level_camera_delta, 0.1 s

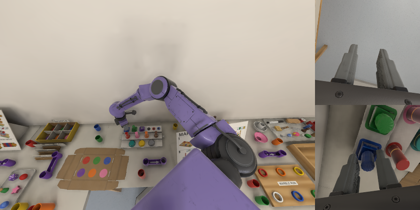R -236 684 399, 0 100 0, 53 0 -85, 29. L -557 605 -240, 0 100 0, 21 0 -98, 33. Base. Head -38 48. Camera 765, 0 74 67, 100 0 0

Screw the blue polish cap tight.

R500500500500500500482 B500500500 E501500
